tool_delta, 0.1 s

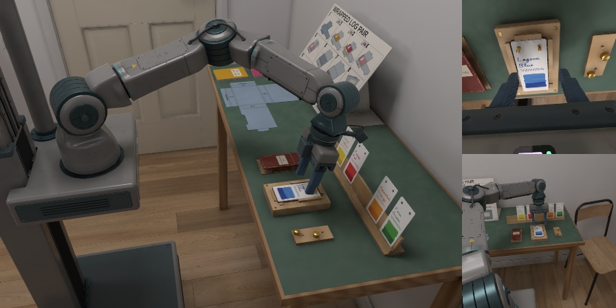R 182 641 732, -20 98 -4, 18 0 -98, 60. Base. Camera 715, 0 61 79, 100 0 0

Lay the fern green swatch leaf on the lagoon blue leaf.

R517523494501518500500 B500500500
